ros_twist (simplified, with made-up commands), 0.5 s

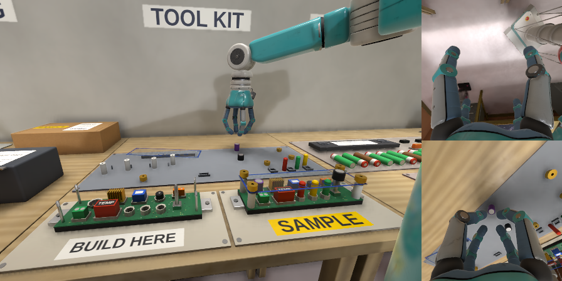R 464 -524 922, 1 0 -100, -79 62 0, 27, tips 0 -20 123, 20 0 123, 0 20 123, -20 0 123. L 311 398 1148, 0 0 -100, 0 -100 0, 126, tips 0 73 123, 73 0 123, 0 -73 123, -73 0 123. Base. Head -46 17. Camera 142 -67 1058, 67 -69 -29, -72 -70 0

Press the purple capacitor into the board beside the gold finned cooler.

right_twist: {linear: {x: 0.001, y: -0.001, z: -0.067}, angular: {x: 0.00, y: 0.00, z: 0.00}}
right_gripper: {position: 0.023}
right_thumb: {thumb_x: 0.000, thumb_y: 0.008, thumb_z: 0.000}
right_index: {index_x: -0.009, index_y: 0.000, index_z: 0.000}
right_middle: {middle_x: 0.000, middle_y: -0.009, middle_z: 0.000}
right_ring: {ring_x: 0.007, ring_y: 0.000, ring_z: 0.000}
left_twist: {linear: {x: 0.000, y: 0.000, z: 0.000}, angular: {x: 0.00, y: 0.00, z: 0.00}}
left_gripper: {position: 0.126}
left_thumb: {thumb_x: 0.000, thumb_y: 0.000, thumb_z: 0.000}
left_index: {index_x: 0.000, index_y: 0.000, index_z: 0.000}
left_middle: {middle_x: 0.000, middle_y: 0.000, middle_z: 0.000}
left_ring: {ring_x: 0.000, ring_y: 0.000, ring_z: 0.000}
cmd_vel: {linear: {x: 0.000, y: 0.000}, angular: {z: 0.000}}
head: {pan: 0.00, tilt: 0.00}
